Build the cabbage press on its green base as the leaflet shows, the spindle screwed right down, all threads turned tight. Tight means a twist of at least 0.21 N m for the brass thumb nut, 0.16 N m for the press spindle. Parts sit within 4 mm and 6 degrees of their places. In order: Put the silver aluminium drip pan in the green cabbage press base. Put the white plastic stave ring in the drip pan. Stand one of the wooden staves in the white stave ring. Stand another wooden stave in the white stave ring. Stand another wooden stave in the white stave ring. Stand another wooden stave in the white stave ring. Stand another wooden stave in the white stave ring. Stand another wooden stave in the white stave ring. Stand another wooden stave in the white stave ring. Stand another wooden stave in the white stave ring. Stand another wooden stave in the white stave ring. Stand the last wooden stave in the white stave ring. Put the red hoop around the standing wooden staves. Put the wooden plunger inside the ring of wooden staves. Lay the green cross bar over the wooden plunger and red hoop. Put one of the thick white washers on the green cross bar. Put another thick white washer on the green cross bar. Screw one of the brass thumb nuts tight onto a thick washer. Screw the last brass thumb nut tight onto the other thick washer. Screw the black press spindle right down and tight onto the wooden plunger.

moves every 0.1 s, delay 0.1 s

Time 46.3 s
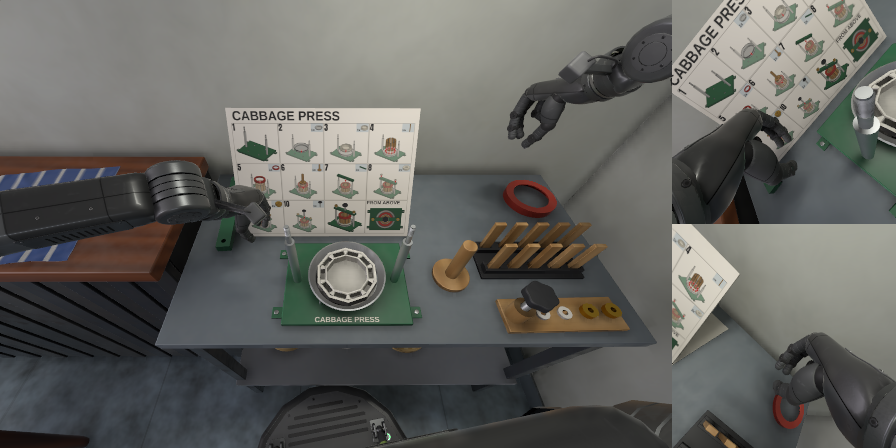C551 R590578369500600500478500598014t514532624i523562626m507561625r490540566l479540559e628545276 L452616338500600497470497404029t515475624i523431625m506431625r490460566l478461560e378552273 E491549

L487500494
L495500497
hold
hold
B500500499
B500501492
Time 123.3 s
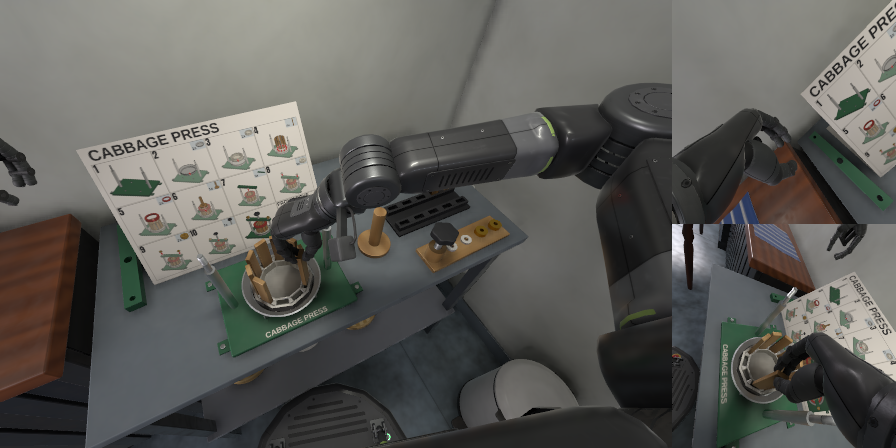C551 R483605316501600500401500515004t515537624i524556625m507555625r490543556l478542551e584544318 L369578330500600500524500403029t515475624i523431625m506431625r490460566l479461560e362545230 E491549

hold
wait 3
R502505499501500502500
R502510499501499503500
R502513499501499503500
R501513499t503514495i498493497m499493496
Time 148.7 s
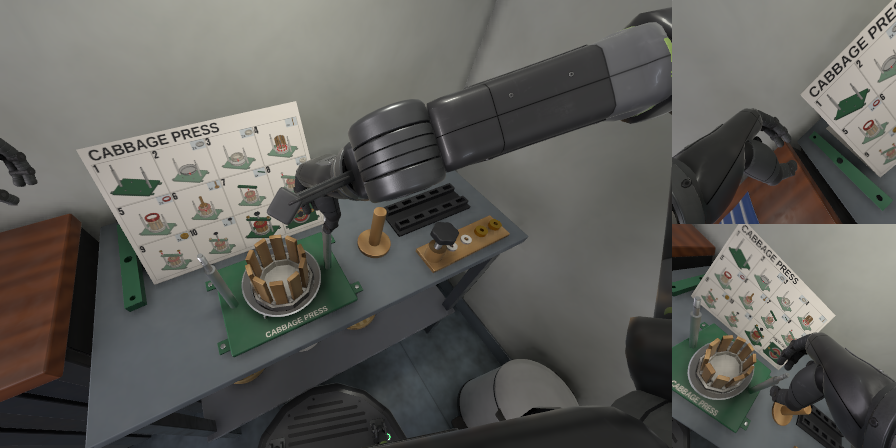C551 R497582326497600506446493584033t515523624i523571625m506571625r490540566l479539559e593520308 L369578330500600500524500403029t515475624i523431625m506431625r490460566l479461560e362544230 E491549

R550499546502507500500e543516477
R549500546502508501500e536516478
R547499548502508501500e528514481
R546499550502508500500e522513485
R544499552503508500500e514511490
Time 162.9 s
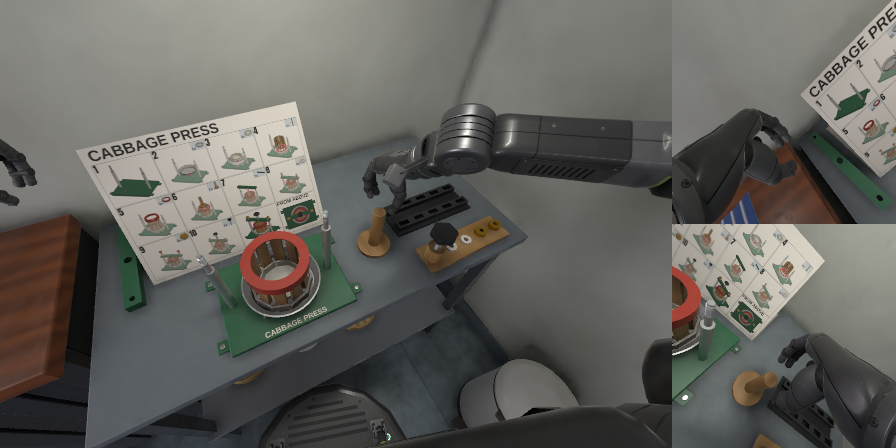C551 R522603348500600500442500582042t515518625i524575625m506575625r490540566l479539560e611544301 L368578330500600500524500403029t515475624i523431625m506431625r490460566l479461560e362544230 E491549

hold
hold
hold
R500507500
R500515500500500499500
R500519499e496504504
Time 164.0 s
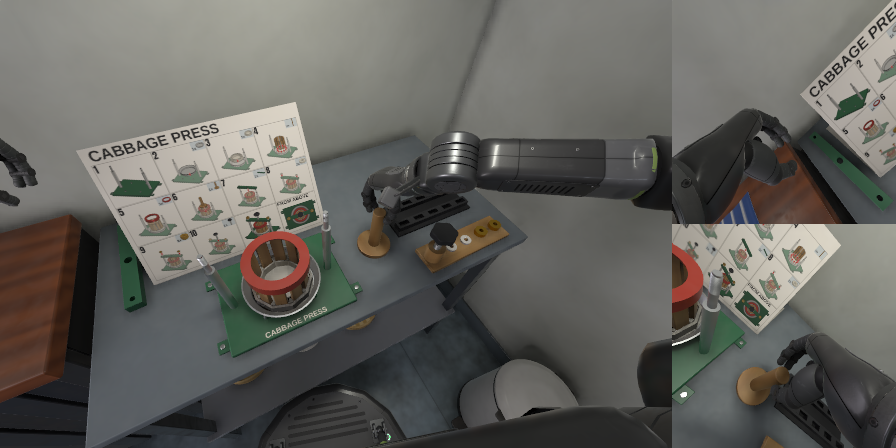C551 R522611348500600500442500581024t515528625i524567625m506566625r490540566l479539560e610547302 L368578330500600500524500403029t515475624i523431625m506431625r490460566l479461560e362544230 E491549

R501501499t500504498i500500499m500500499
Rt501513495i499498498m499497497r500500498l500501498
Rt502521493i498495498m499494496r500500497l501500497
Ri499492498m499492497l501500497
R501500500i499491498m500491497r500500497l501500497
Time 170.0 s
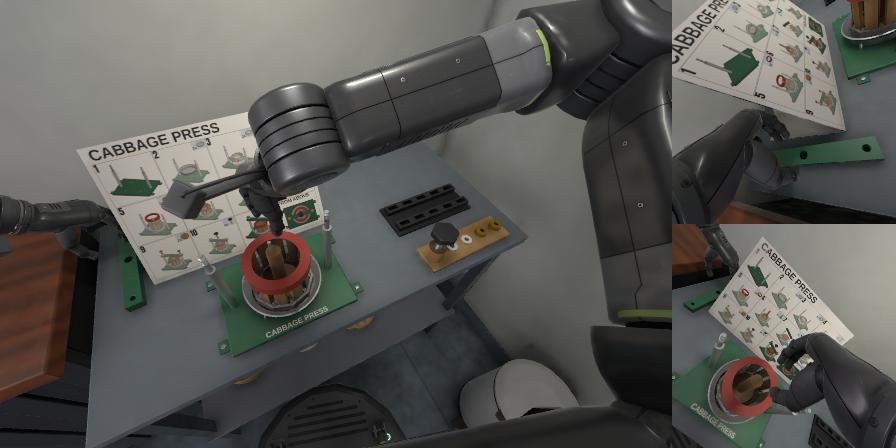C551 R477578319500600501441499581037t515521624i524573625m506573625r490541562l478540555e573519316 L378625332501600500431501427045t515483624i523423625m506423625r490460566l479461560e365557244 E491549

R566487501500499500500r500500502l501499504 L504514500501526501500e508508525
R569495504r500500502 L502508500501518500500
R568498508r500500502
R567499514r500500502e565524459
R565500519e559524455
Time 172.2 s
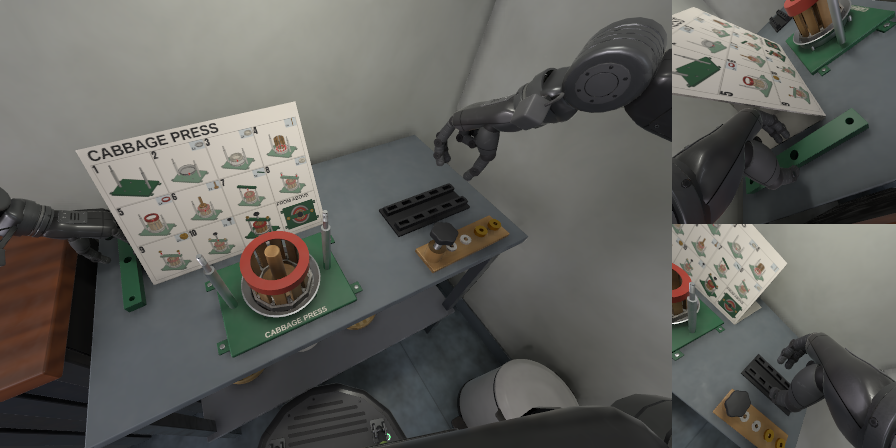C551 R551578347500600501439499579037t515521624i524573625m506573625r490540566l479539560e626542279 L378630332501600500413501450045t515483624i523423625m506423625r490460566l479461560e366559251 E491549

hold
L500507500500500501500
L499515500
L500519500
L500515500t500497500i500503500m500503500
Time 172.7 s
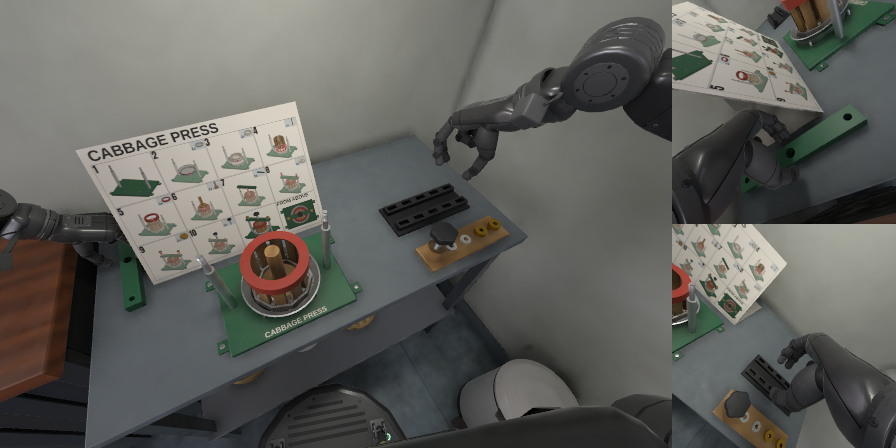C551 R551578347500600501439499579037t515521624i524573625m506573625r490540566l479539560e626542279 L378635332500600500413500450045t515483624i523423625m506423625r490460566l479461560e367561252 E491549

L501509500t500491500i500509500m500508500
L500503500t500488500i500512500m500512500
L500501499t500488500i500512500m500512500
Lt500497500i500502500m500501500
L499502498t501488497i499506498m500504498r500500499l500500499
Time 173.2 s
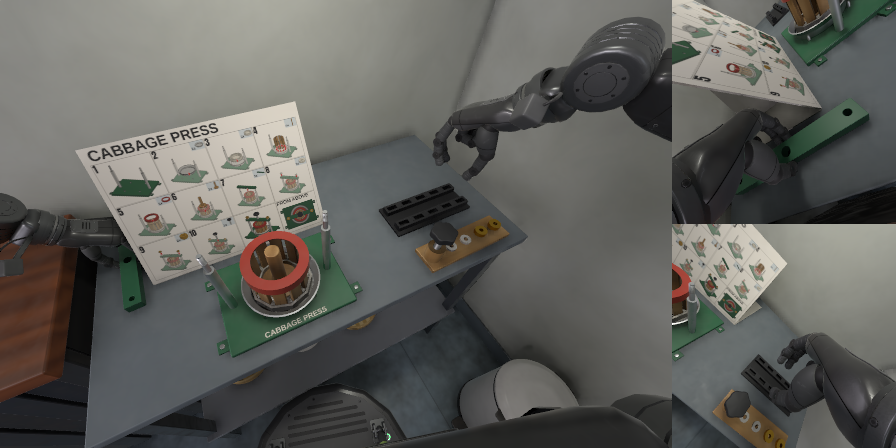C551 R551578347500600501439499579037t515521624i524573625m506573625r490540566l479539560e626542279 L378637333500600500413500450030t515477625i524432627m507431627r490460566l479461560e367562253 E491549

Lt502476492i498511496m499510495r500500497l501500497
Lt503469488i498516494m499515493
R500499499 Lr500500497
Lt503469489i498518495m499517494r500500497l501500497
hold
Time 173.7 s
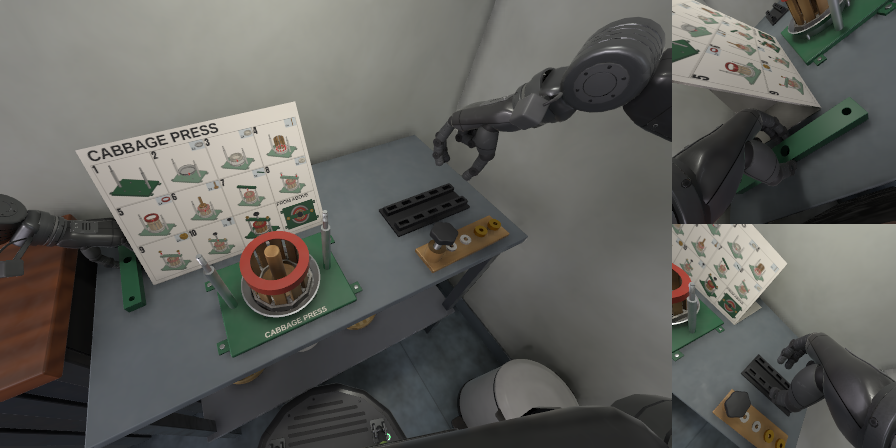C551 R551578347500600501439499579037t515521624i524573625m506573625r490540566l479539560e626542279 L378638332500600500413500450028t515474624i524431625m506431625r490460562l479461556e367563253 E491549

Lr500500497
L497495498500499501500m500516494r500500497l500500498
L493485495500497501500
L490471493500493500500
L489457493500488499500r500499498l500499498
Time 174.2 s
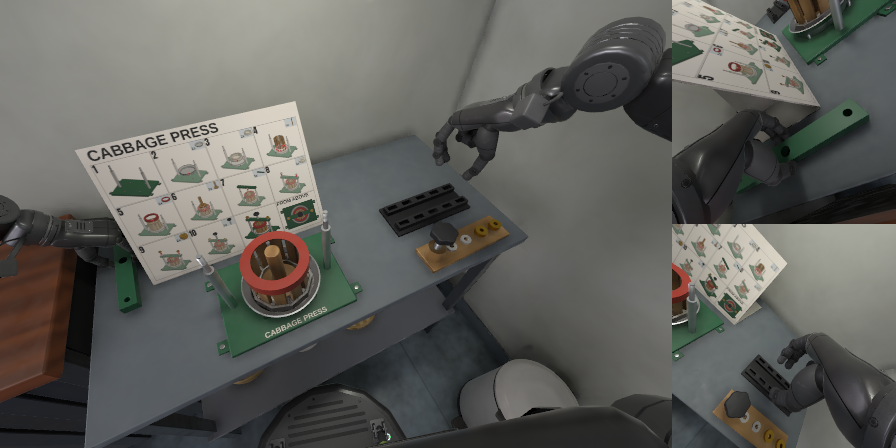C551 R551578347500600501439499579037t515521624i524573625m506573625r490540566l479539560e627542278 L376633330499600500415499447028t515475624i524432626m507431625r490460558l479461553e366560249 E491549

L491449493500485500500
L496445496500484500500
L500444499500484500500r499499499l500499499
L501444500500484500500e496483481
L503445499500484500500e496482483
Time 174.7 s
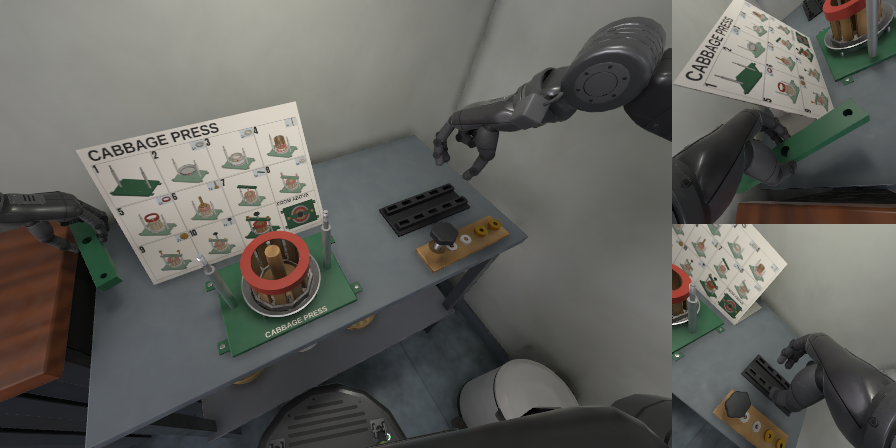C551 R551578347500600501439499579037t515521624i524573625m506573625r490540566l479539560e627542279 L373609329499600500432499426028t515475624i524432626m507431625r490459556l478459551e363552238 E491549

Re499498500 L508446499500483500500t504468489r500498499l500499500
L520456497500482500500
L535469496500482500500
L547484493500483499500
L553489494500484499500
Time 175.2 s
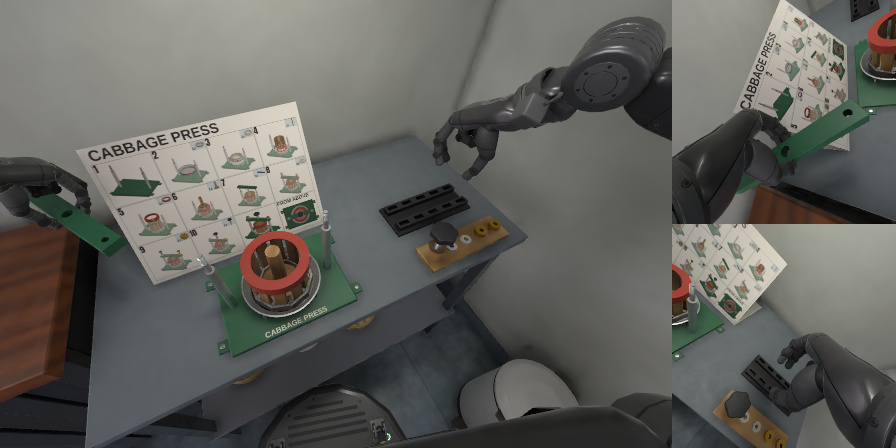C551 R551577347500600501439499579037t515521624i524573625m506573625r490540566l479539560e627541279 L385591328499600500457499410028t515475625i524432626m507432625r490457556l478458551e362547231 E491549

L553491494500484499500
L554492494500484500500
L553492493500483500500
L553492493500484499500
L553492493500484499500
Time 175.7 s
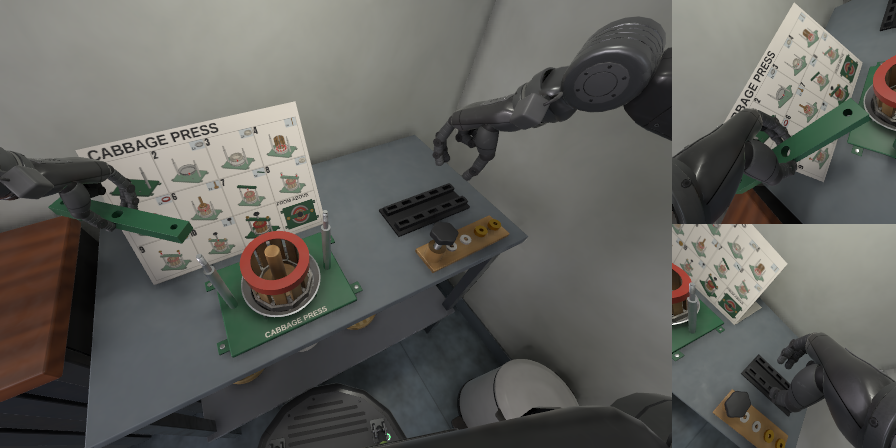C551 R551577347500600501439499579037t515521624i524573625m506573625r490540566l479539560e626541279 L411588325499600500483500402028t515475625i524432626m507432625r490457556l478458551e362545236 E491549

L553492493500484499500
L553491494500483500500
L553492494499483500500
L552492494499484499500e526480554
L552492493500484499500
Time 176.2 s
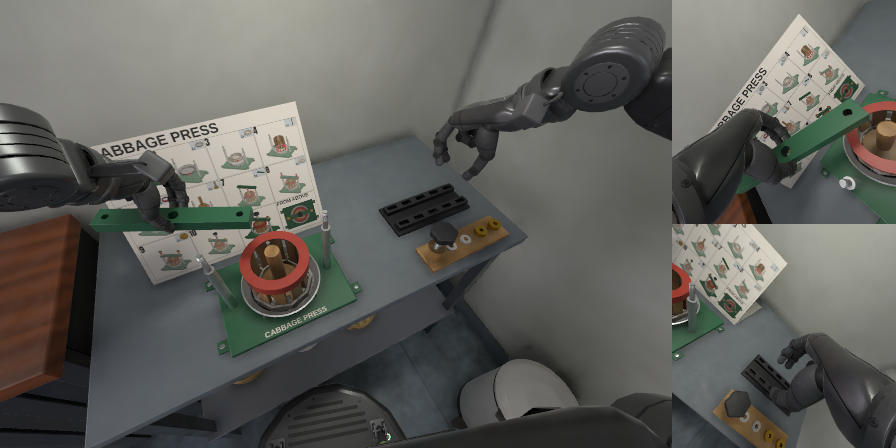C551 R551578347500600501439499579037t515521624i524573625m506573625r490540566l479539560e626541278 L437585322500600499510499401028t515475625i524432626m507432625r490457556l478458551e370539259 E491549

L552491493500484500500
L553492492500483500500
L550492493500484500500
L546493493500486500500e551484543
L537497494500489500500e545487532
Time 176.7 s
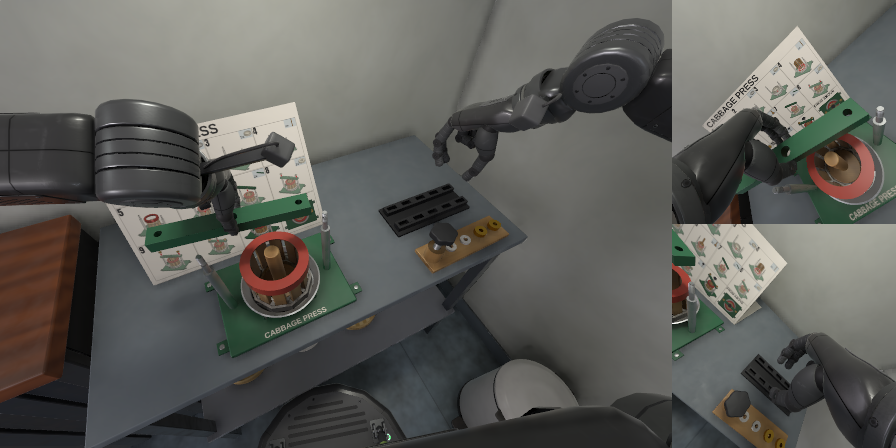C551 R551578347500600501439499579037t515521624i524573625m506573625r490540566l479539560e626541278 L462582319500600500536500407028t515475625i524432626m507432625r490457556l478458551e392530285 E491549

L525502496500492499500t505468488e534491520
L513504497500495499500e520493510
L504502498e510494503
L500499498500499500500
L499498499
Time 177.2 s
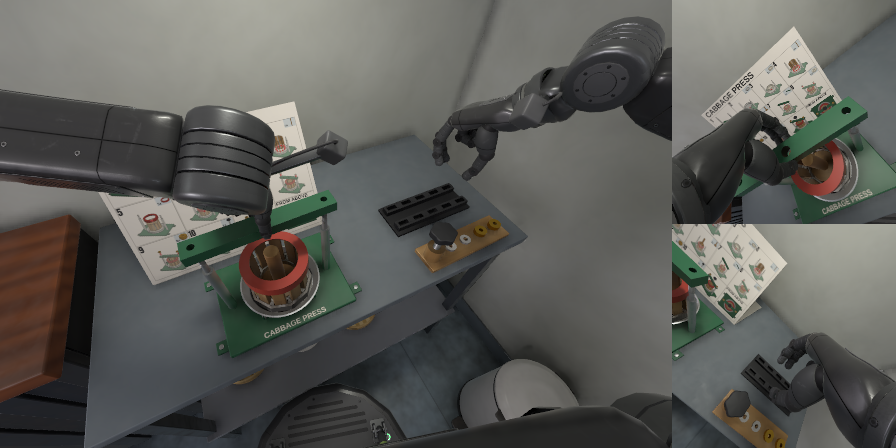C551 R551578347500600501439499579037t515521624i524573625m506573625r490540566l479539560e626541278 L469583318500600500544499410028t516475625i524432626m507432625r490457556l478458551e401526290 E491549

hold
hold
L499502499500502500500
L498506499500504500500
L497508499
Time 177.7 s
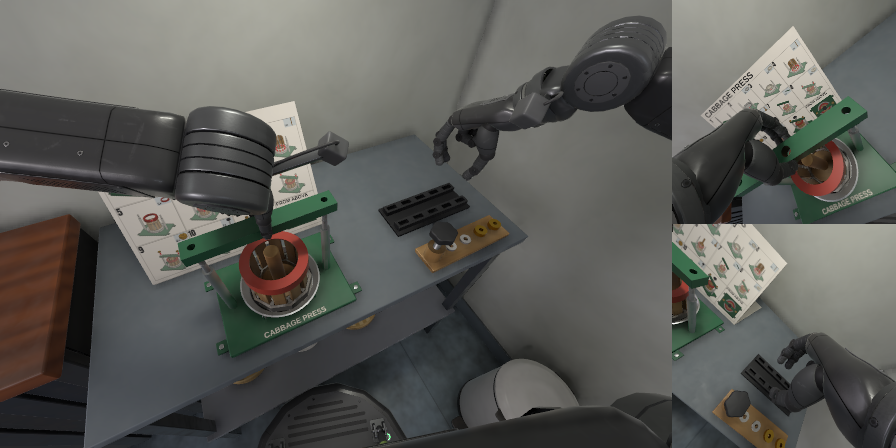C551 R551577347500600501439499579037t515521624i524573625m506573625r490540566l479539560e626541278 L469585318500600499542499409028t516475625i524432626m507432625r490457556l478458551e401527290 E491549

L498508499
L500510499t502468488
L500512499
L500514499
L499515499
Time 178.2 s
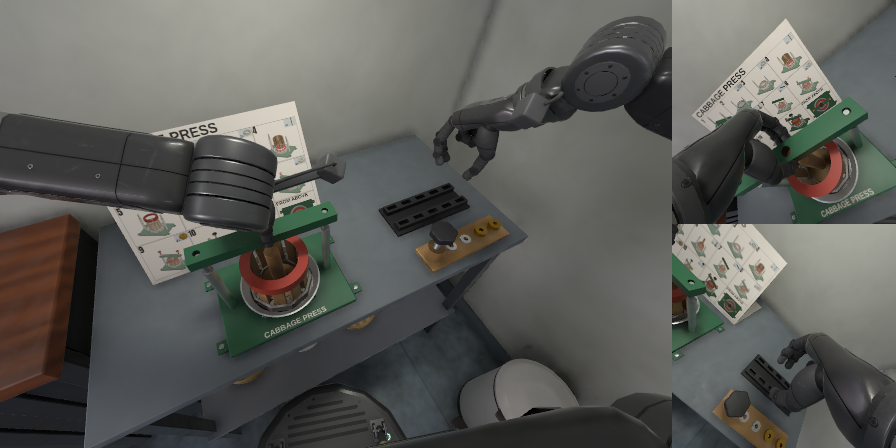C551 R551578347500600501439499579037t515521624i524573625m506573625r490540566l479539560e626541278 L469591318500600499541499409028t516475625i524432626m507432625r490457556l478458551e401531291 E491549

L499515499
L499514499
L499507499
hold
hold
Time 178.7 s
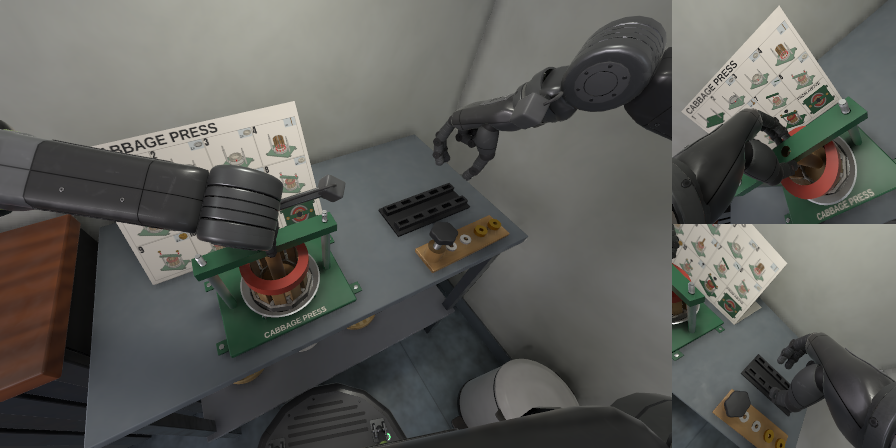C551 R551578347500600501439499579037t515521624i524573625m506573625r490540566l479539560e626541278 L469597318500600499541499409028t516475625i524432626m507432625r490457556l478458551e401535293 E491549

hold
hold
hold
L498498499
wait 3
Rt500499501i499502501
Rt500492501i498510502m499492496
Rt500481501i496521501m499478480
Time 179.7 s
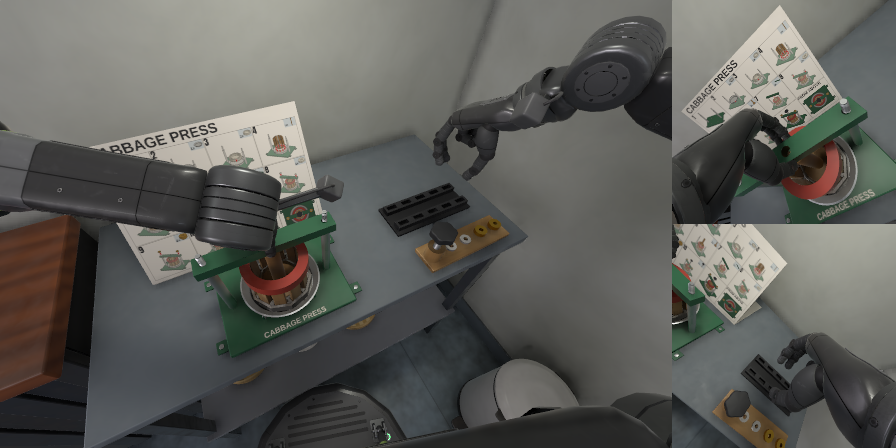C551 R551578347500600501439499579039t515520625i523575626m506573625r490540566l479539560e626541278 L468597319500600499541499409028t516475625i524432626m507432625r490457556l478458551e401535292 E491549

Rt501475499i495523499m500472461
Rt500477498i494519498m501481456
Rt500484497i495513497m501493471
Rm501498490
Rm500500497
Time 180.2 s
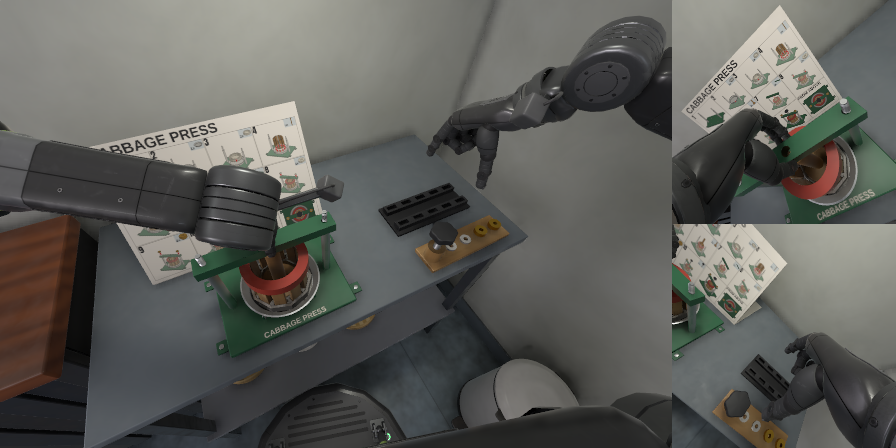C551 R551578347500600501439499579069t515490623i516604624m506544576r490540566l479539560e626541278 L468597319500600499541499409028t516475625i524432626m507432625r490457556l478458551e401535292 E491549

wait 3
Lt501468488
Rt500509502i500497501 Lt500477493i499512497m499511496
Rt500515502i500492502 Lt500493498i500504499m500503499
Rt500516499i500489501 Lt500501500i500499500m500499500
Rt500512494i500488500 Lt500501500i500498500m500499500
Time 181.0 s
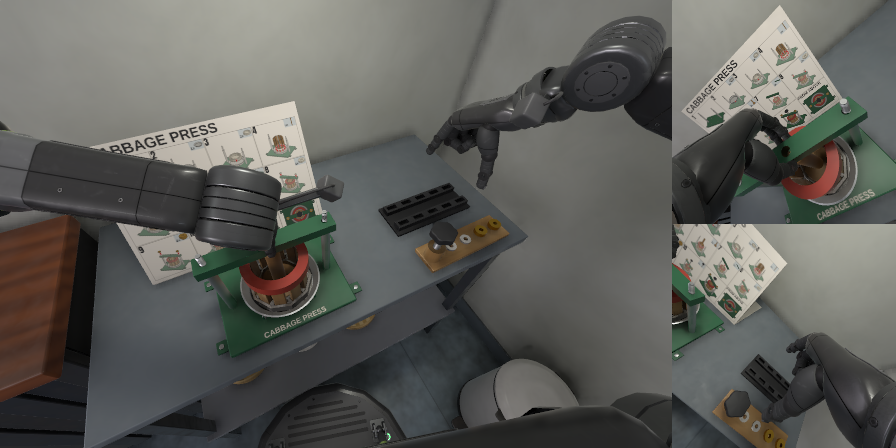C551 R551578347500600501439499579058t515498625i515600625m506544575r490540566l479539560e626541278 L468597319500600499541499409030t516476625i524431626m506432626r490457556l478458551e401535292 E491549

Rt500511487i500489494 Lt500501500i500498500m500498500
Rt501510484i500487486 L499499498t500501500i500498500m500498500
Rt501510488i501488483 Lt500506500i500495500m500494500r500501502l500501501
Ri501490488 L499500499t500507500i500494500m500494500r500502504l501502503
Ri500497495 Lt500505500r500501503l501502506
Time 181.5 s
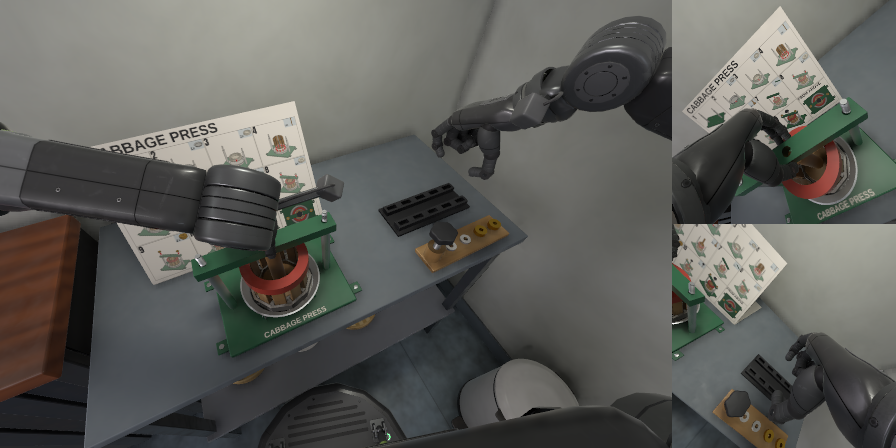C551 R551578347500600501439499579029t516517607i516578610m506544575r490540566l479539560e626541278 L468597318500600500541500409039t516481625i524426626m507426626r490458557l478459552e401535292 E491549

Rt500504499i500497499 Lt500501500i500498500r500501506l500501504
Rt500502500m500500499
Rt501505499i501495499m500500497r500500498l500501498 Lr500500504l500500502
Rt500499500i500499500m500499500r499500500l500501500 Lr500500502
Rt500503499i500496499m500500499r500500499l500500499 Lr500500502
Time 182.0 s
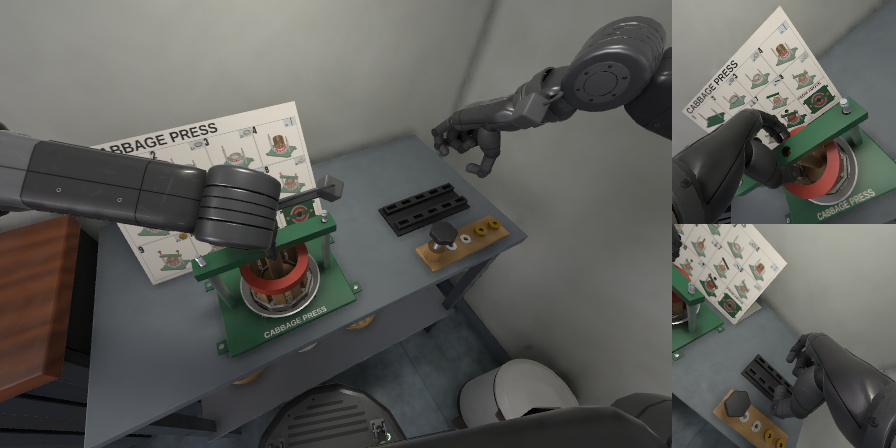C551 R551578347500600501439499579021t516522606i517573607m506544573r490540565l479539559e626541278 L468597318500600499541499409045t516483625i524423626m507423626r490459564l478460557e401535292 E491549

R500502499t500499501i500500501m500500501r500500501l500499501 L499497499l501500501
R504514498t500501500i500497500 L499491499
R509529497t501499501i500501501m500500501l500500501 L498483500r500501501l500500501e498487496
R514544497500501500500t500499500 L494475501500501500500
R517553497 L486472504500502500500l500501501
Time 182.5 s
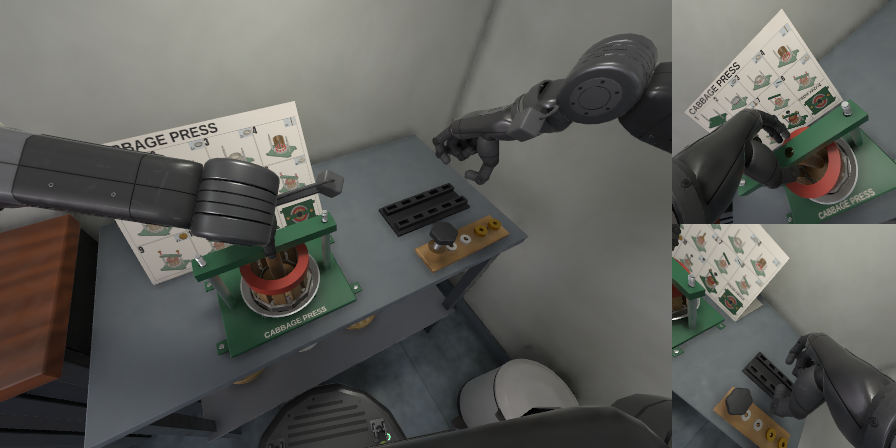C551 R554585347500600501439499579020t517522606i517571608m506544574r490540566l479539560e628545275 L468593319500600499541499409045t516483625i524423626m507423626r490460566l478460559e400531291 E491549

R519560496 L469479511500503500500
R520563496501501500500 L452487518
R520564496 L441493522501502499500
R518561496501501500500 L438495523501503499500e457508456
R516554497 L437496521500503500500
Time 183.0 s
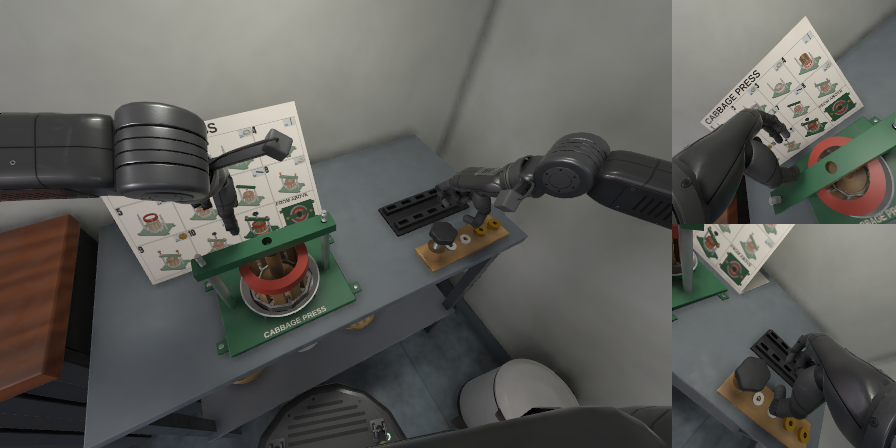C551 R563616345500600501440499580022t516521606i517572608m506544574r490540566l479539560e630551270 L449585326501600500537499407045t516483625i524423626m507423626r490460566l478461559e380532274 E491549

R513544498501501500500 L437495519500503501500
R510534498 L435495514501503500500
R505523499500501500500 L435494510501503500500
R502512499500501500500 L433493505501503500500
L434493502500504500500e483508457
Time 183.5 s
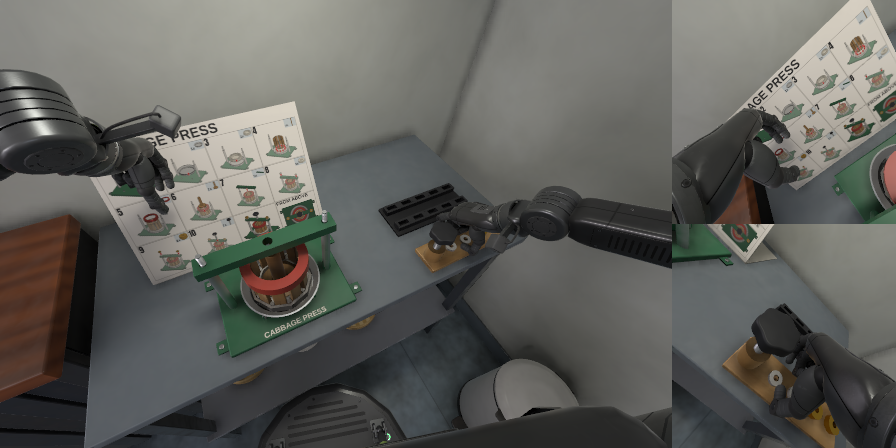C551 R569634345499600501441499581022t516521606i517572608m506544574r490540566l479539560e630553271 L417583334501600500532500405045t516483625i524423626m507423626r490460566l478461559e367538252 E491549

L434493498500503500500e486506458
L435492495501503500500
L437492492501503501500
L441492492500503501500
L449493493500502500500
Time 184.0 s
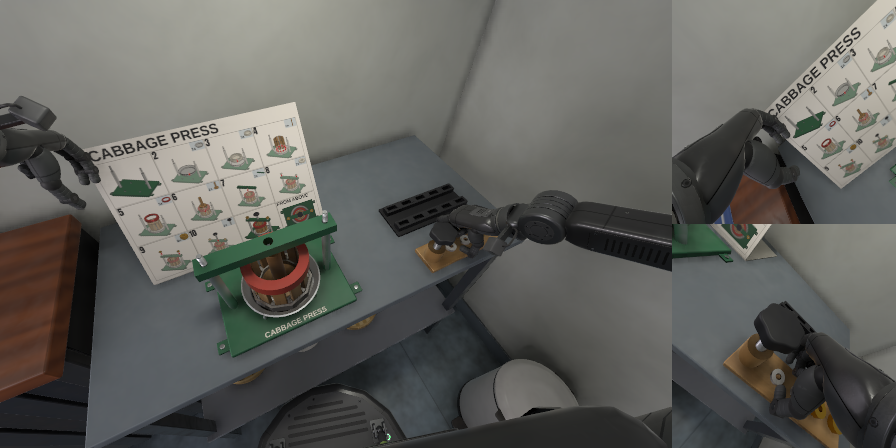C551 R569635345499600501442498581022t516521606i517572608m506544574r490540566l479539560e630554272 L386580332501600500526500404045t516483625i524423626m507423626r490460566l478461559e362543235 E491549

L458495494500502500500
L468496495
L478496496
L488497498
hold
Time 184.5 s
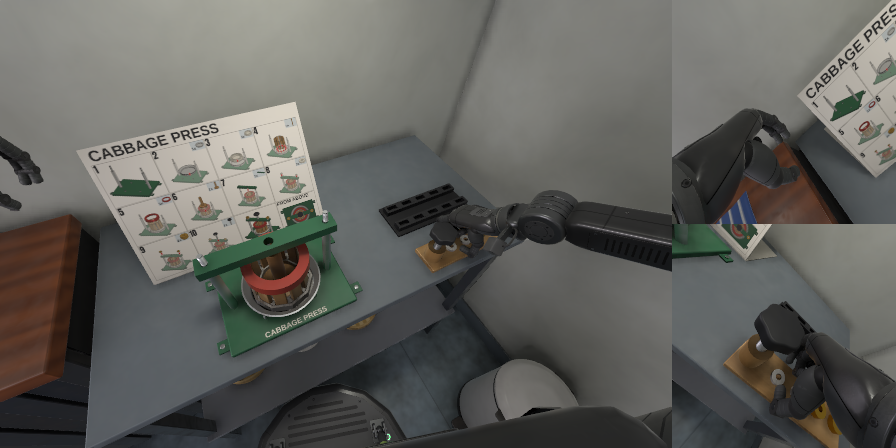C551 R569635345499600501442498581022t516521606i517572608m506544574r490540566l479539560e630554272 L369578329501600500524500403045t516483625i524423626m507423626r490460566l478461559e362544229 E491549

L500499500
hold
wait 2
L501500500500501500500
R500500500
R500500501 L501500501
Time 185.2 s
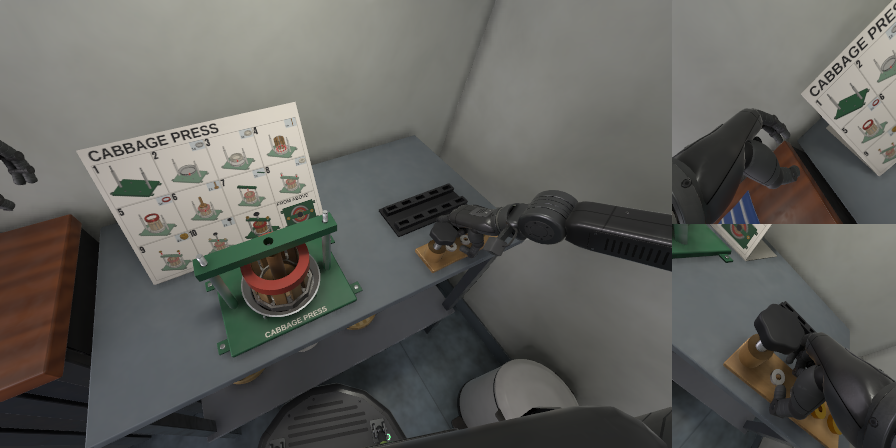C551 R569635345499600502442498581022t516521606i517572608m506544574r490540566l479539560e630554272 L368578329500600500523500403045t516483625i524423626m507423626r490460566l478461559e361544229 E491549

hold
hold
hold
R501505500
R501511500
R501514500e497500508
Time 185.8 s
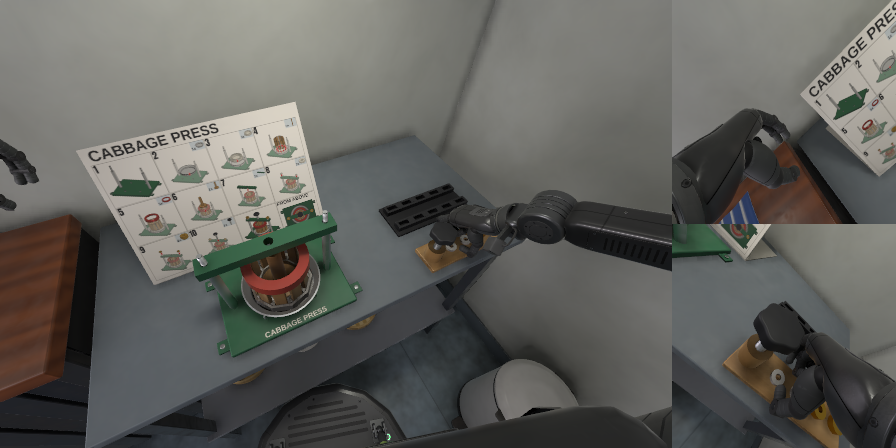C551 R569636345499600502442498581022t516521606i517572608m506544574r490540566l479539560e629554273 L368578330500600500523500403045t516483625i524423626m507423626r490460566l478461559e362544230 E491549

R501512500
R501507500
hold
hold
Rt500503500i500497500
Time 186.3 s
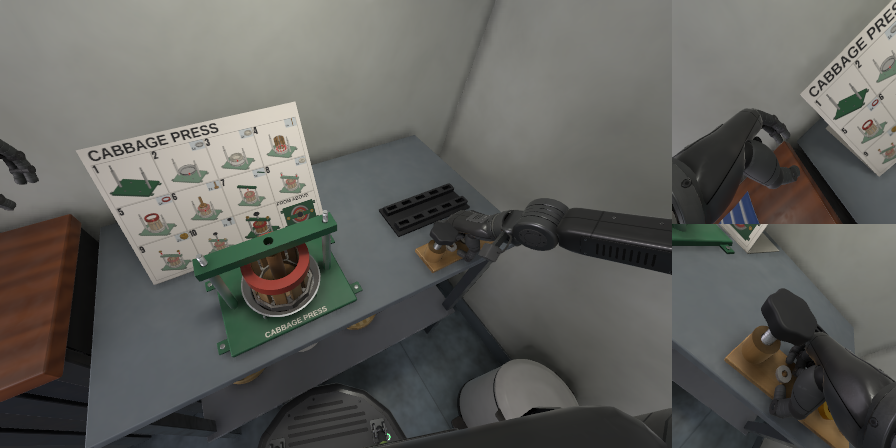C551 R569640345499600502442498581022t516521606i517572608m506544574r490540566l479539560e629554274 L368578330500600500523500403045t516483625i524423626m507423626r490460566l478461559e362544230 E491549

Rt501505500i501495500
hold
Ri501495500
Ri500495500
Rt500502500
Rt500503500i500496500
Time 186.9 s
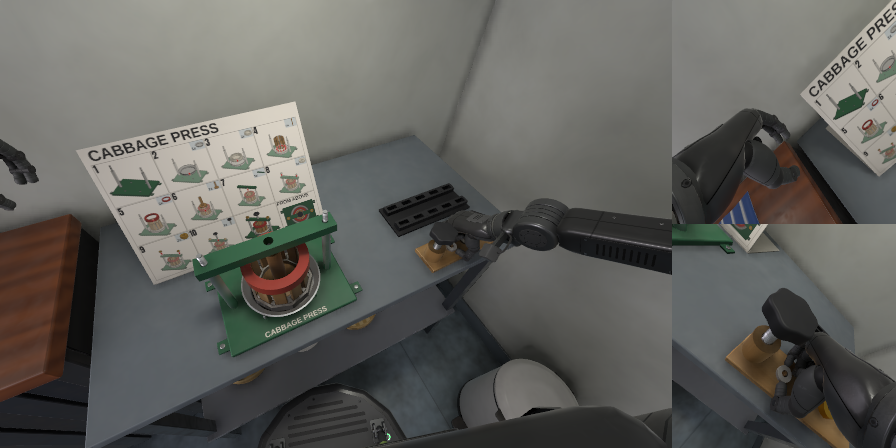C551 R569640345499600502442498581014t517525606i518565607m506544574r490540566l479539560e629554274 L368578330500600500523500403045t516483625i524423626m507423626r490460566l478461559e362544230 E491549

Rt501504500i500500501
Rt500501500
Rt500501499i500498499m500500499r500500499l500500499
Rt500503499i500495498m500500497r500500497l501500497
Ri501495498
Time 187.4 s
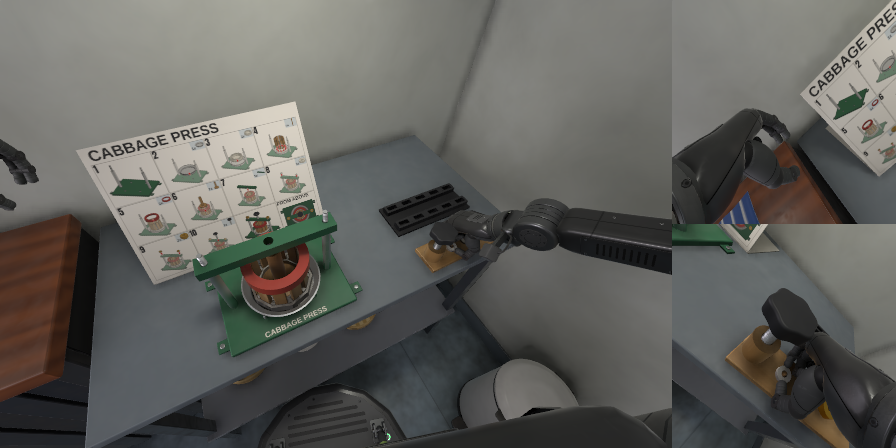C551 R569640345499600502442498581011t517527606i518564607m506544573r490540565l478539559e629554274 L368578330500600500523500403045t516483625i524423626m507423626r490460566l478461559e362544230 E491549

R500500500t501504499m500500497r500500497l501501497
Rt500503499m500500497r500500497l501500497
Rm500500497
Rm500500497r500500497l500500498
hold
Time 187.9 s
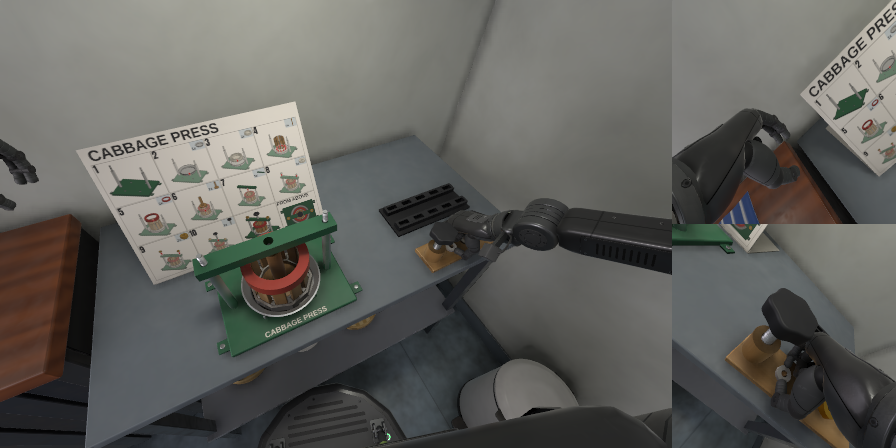C551 R569640345499600502442498581010t518529606i518564608m506544568r490540560l479539555e629554274 L368578330500600500523500403045t516483625i524423626m507423626r490460566l478461559e361544230 E491549

Rm500500497r500501497l500500498
R500496500
R500489500m500500497l500501498
R500477500i501494498m500501498r499501498
R500465500500499501500
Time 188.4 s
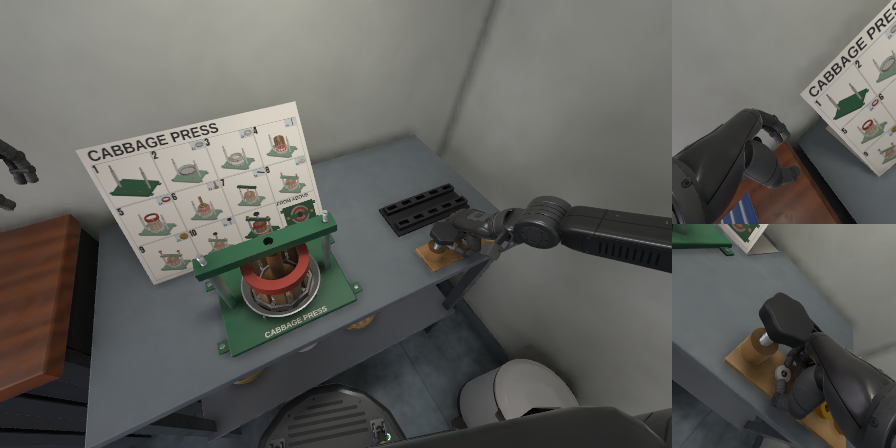C551 R569636345499600502442498581010t518529606i518564608m506544564r490541557l479540552e630553272 L368578330500600500523500403045t516483625i524423626m507423626r490460566l478461559e361544229 E491549

R500454500
R500444500500498500500m500501499r500502499l500501499
R498437500
R494433500500498500500
R484436498499497500500
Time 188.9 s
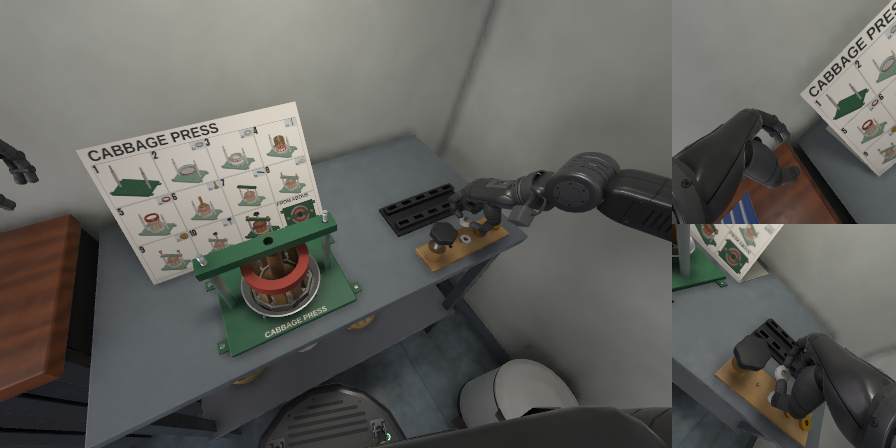C551 R568609345499600502440498580010t518529607i518564608m506545563r490543556l478542551e632550265 L368578330500600500523500403045t516483625i524423626m507423626r490460566l478461559e361544230 E491549

R469442497499497500500
R453453497499497500500
R442468496500497500500e485483539 Le501500500
R436482496e479482544
R432490495500498500500e473480548 Le501499499
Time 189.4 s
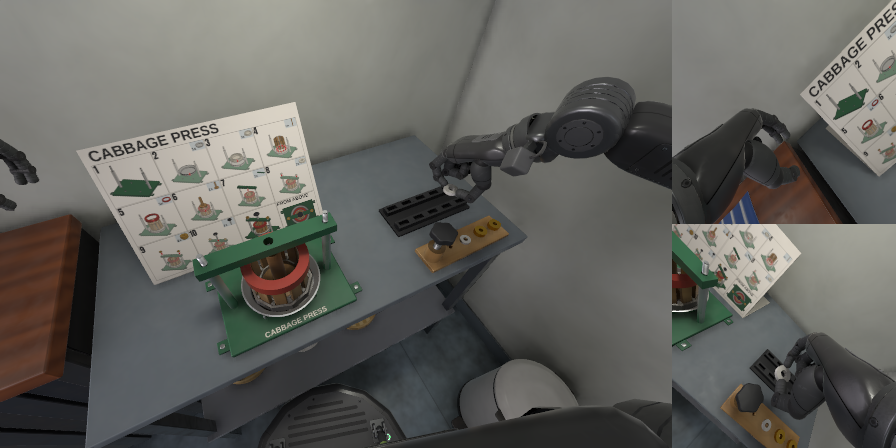C551 R546589343499600502436498577010t518529607i518564608m506545563r490543556l478542551e626544279 L368578330500600500523500403045t516483625i524423626m507423626r490460566l478461559e361545230 E491549

R430496493
R430498491500498501500
R431500488500498501500
R433499486500498501500e452487545
R434499483500498500500e447486542
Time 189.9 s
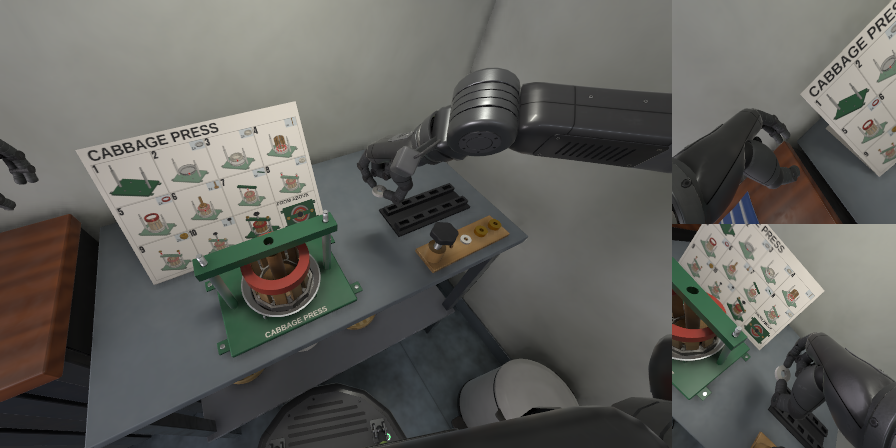C551 R512588338499600501434499575010t518529606i518564608m506545563r490543556l478542551e607536303 L368578330500600500523500403045t516483625i524423626m507423626r490460566l478461559e362544229 E491549

R435499480500498500500e441487538
R435499476500498501500e438489533
R437499473501498501500e437489527
R439499471501498501500
R440499468500498500500
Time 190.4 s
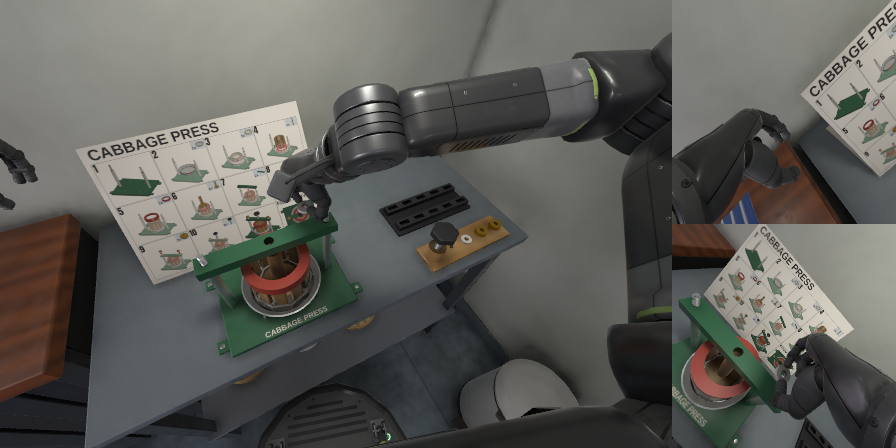C551 R480587326499600501431498572010t518529606i518564608m506545563r490543556l478542551e576530318 L368577329501600500523500403045t516483625i524423626m507423626r490460566l478461559e362544229 E491549

R441498467500498501500
R443499467500498501500e432494505
R448499470500498501500
R455499474
R466502479500499500500
